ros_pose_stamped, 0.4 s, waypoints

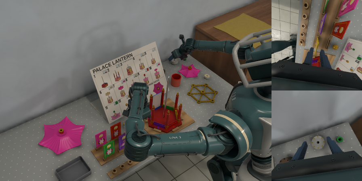R 715 -338 42, 57 -15 -81, -26 -97 -1, 66. L 425 272 134, 0 0 -100, 99 -15 0, 23. Base. Camera -202 918 1175, 52 -52 -68, -69 -72 2
right_pose: {position: {x: 0.7152, y: -0.3381, z: 0.0415}, orientation: {x: 0.943, y: -0.126, z: 0.304, w: 0.037}}
right_gripper: {position: 0.0662}
left_pose: {position: {x: 0.4253, y: 0.2722, z: 0.1345}, orientation: {x: 0.758, y: 0.653, z: 0.001, w: 0.000}}
left_gripper: {position: 0.0227}
base: {forward: 0.0000, left: 0.0000, turn_left: 0.000}

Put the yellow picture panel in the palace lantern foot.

right_pose: {position: {x: 0.7151, y: -0.3380, z: 0.0412}, orientation: {x: 0.943, y: -0.126, z: 0.304, w: 0.037}}
left_pose: {position: {x: 0.4261, y: 0.2729, z: 0.1017}, orientation: {x: 0.758, y: 0.653, z: 0.001, w: 0.000}}
